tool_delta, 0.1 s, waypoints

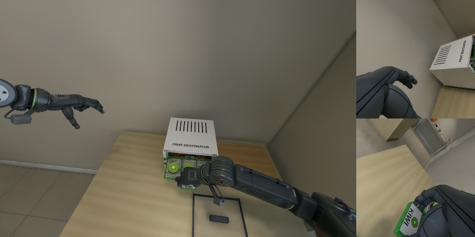R 42 555 211, 3 98 17, -99 1 11, 52, tips 12 6 105, 20 70 105, 5 70 105, -9 36 47, -18 35 43. L -311 297 334, 15 98 15, -68 21 -70, 77, tips 13 6 104, 20 -84 105, 5 -84 105, -8 -33 55, -18 -33 50. Base. Camera 719, 0 67 74, 100 0 0

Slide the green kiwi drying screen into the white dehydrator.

R493501501500498500486t501534493i498482497m499483495r500500499l501499500 L499501500500500500501t500501500i500499500m500500500r500500499l500500500 B500501500
